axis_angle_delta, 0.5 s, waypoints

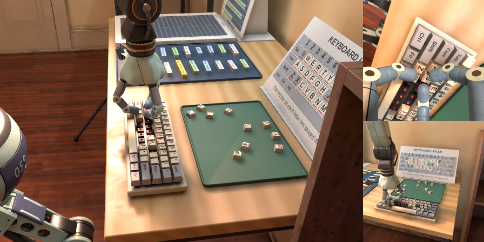R 312 76 34, 0 0 -100, 100 4 0, 20, tips 0 -19 132, 15 9 132, -15 8 132. Base. Camera 325 -637 480, 8 83 -55, 100 -9 1

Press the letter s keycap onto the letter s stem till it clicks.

position: 0.0 0.0 0.2; gripper: 2.7; thumb: 0.0 -0.3 0.0; index: 0.3 0.3 0.1; middle: -0.4 0.3 0.1
base: 0.0 0.0 0.0
